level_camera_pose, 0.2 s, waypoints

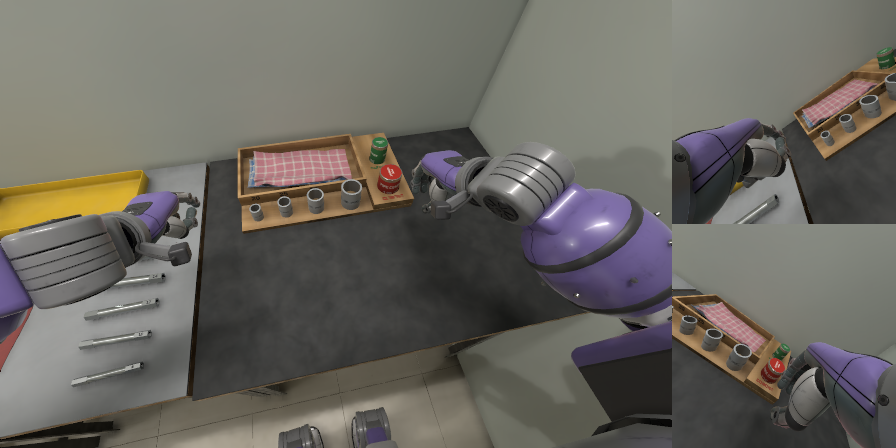R 165 404 331, -3 99 15, -19 -15 97, 26, tips 15 26 124, 21 68 125, 4 67 125, -13 68 122. L -257 405 247, -3 99 15, 20 15 -97, 0, tips 33 -78 94, 28 -110 122, 5 -40 64, -10 -38 59. Base. Head -11 56. Camera 556, 0 83 56, 100 0 0
R541601333497599515481485597026t500500500i500500500m500500500r500500500 L436601312497599515520515403000t500500500i500500500m500500500r500500500 B500500500 E500500

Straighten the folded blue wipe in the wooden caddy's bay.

done
